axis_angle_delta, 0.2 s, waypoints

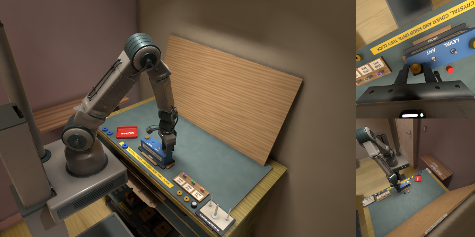R 415 -85 912, 0 0 -100, 29 96 0, 36. Base. Camera -179 -739 1700, 59 58 -56, 73 -68 7

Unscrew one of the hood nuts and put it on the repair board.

position: 0.1 -0.1 0.0; rotation: 0.00 0.00 -1.00 29.5
base: 0.0 0.0 0.0
